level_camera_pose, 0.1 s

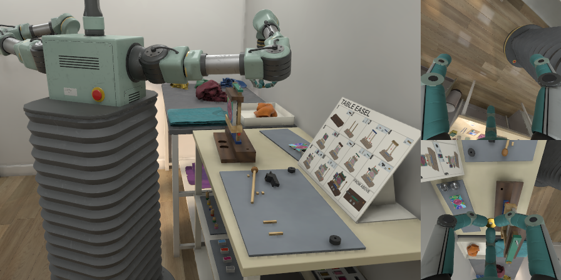R 207 261 1366, 4 99 11, -92 -1 40, 15, tips 0 -15 132, 14 7 132, -14 7 133. L -608 290 1610, 0 100 -1, 94 0 -33, 142, tips 0 82 146, 72 -41 146, -72 -41 146. Base. Camera 571, 1 33 94, 100 -2 0
R552565591504599511408499540015t500500500i500500500m500500500 L348572652500600499594500467142t500500500i500500500m500500500 B500500500

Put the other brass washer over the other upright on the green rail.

R539563606501600505401500514000t500503498i495498497m505498497 Lt500500501i499500500
